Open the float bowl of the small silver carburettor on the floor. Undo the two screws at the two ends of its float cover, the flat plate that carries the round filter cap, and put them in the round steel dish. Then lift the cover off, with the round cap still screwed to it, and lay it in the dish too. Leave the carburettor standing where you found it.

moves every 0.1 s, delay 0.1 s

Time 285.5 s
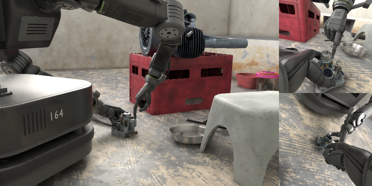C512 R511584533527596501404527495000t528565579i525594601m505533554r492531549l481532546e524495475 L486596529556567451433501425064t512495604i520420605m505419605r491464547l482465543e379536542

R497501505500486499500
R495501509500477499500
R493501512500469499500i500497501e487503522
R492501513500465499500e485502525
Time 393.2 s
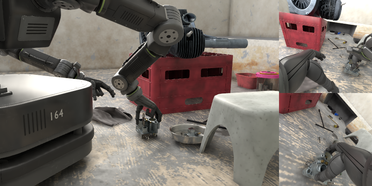C512 R510591525500600500598500518065t513501605i520578605m505579605r491535547l482535542e523499475 L465571547556567451434501425081t513511603i520411604m505410605r492466555l482467550e356515562

R500501502500498499500
R501503503
R501505503499498500500
R501504502
hold
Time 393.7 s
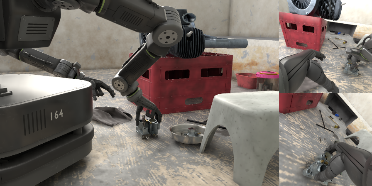C512 R510592526500600500598500519065t513501605i520578605m505579605r491535547l482535542e522500476 L465571547556567451434501425081t513511603i520411604m505410605r492466555l482467550e356515562

hold
hold
hold
R500500499t500516500i499492501m500492500
Rt499500500i500499500m500499500
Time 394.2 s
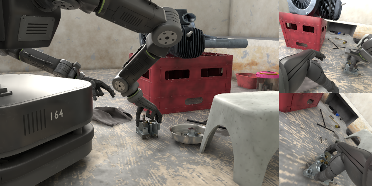C512 R510593526500600499598500520065t513501605i520578605m505579605r491535547l482535542e522500476 L465571547556567451434501425081t513511603i520411604m505410605r492466555l482467550e356515562

Rt500499500i500501500m500501500
Rt500499500i500501500m500502500
Rt500499500i500502500m500502500
Rt500498500i500503500m500503500
Rt500492499i499505500m500508500r500500502l500499503
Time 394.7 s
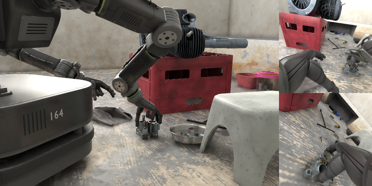C512 R510593526500600499598500520070t513498605i521581605m505582605r491535547l482535542e522500476 L465570547556567451433501425081t513511603i520411604m505410605r492466555l482467550e356515562

Rt500492499i499505500r500499503
Ri499506499r500499506l501498505
Rl500499502
hold
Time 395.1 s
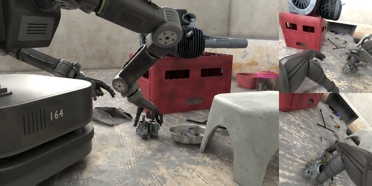C512 R510593526500600499598500520080t513490604i520587605m505589605r491534550l482534546e522500476 L465571547556567451433501425081t513511603i520411604m505410605r492466555l482467550e356515562

Rr500500502l500500501
Rt499500500r500500502
hold
Rl501500501
Rr500500501l501500501
Rl500500501
Rl500500501
Rl500500501
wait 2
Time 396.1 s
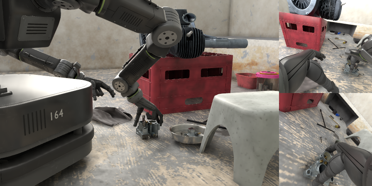C512 R510593526500600499598500520080t513490603i520589604m505589605r491534555l482533549e522500476 L465571547556567451434501425081t513511603i520411604m505410605r492466555l482467550e356515562

R500486500e504491498
R500472499e508482495
R502457498e513472490
R504450495500498500500e515467485
R507446493500487500500e518461475
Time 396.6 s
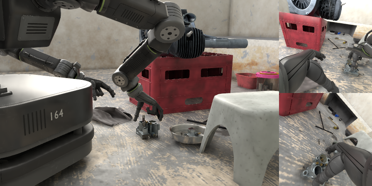C512 R510586526500600500598500520080t513490603i520589604m505589605r491534555l482533550e524495475 L465571547556567451434501425081t513511603i520411604m505410605r492466555l482467550e356515562

R509446490500476500500e519458463
R511452487500470500500
R511460486500472500500
R508474490500481500500
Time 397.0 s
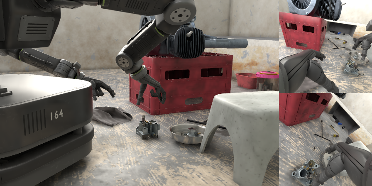C512 R513568523500600500592500540080t513490603i520589604m505589605r491534555l482533550e530482464 L465570547556567451433501425081t513511603i520411604m505410605r492466555l482467550e356515562

R504487494500490500500
hold
hold
hold
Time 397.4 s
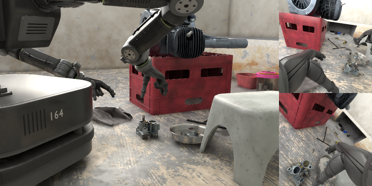C512 R515562520500600500583500555080t513490603i520589604m505589605r491534555l482533550e532478454 L465571547556567451434501425081t513511603i520411604m505410605r492466555l482467550e356515562

hold
hold
hold
hold
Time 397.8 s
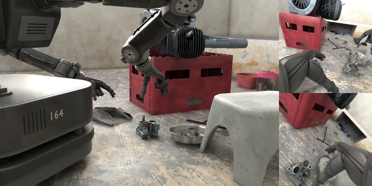C512 R515562520500600500583500555080t513490603i520589604m505589605r491534555l482533550e532478454 L465571547556567451434501425081t513511603i520411604m505410605r492466555l482467550e356515562

hold
hold
hold
hold
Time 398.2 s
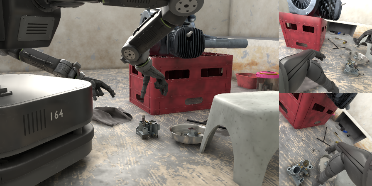C512 R515562520500600500583500555080t513490603i520589604m505589605r491534555l482533550e532478454 L465570547556567451433501425081t513511603i520411604m505410605r492466555l482467550e356515562

done
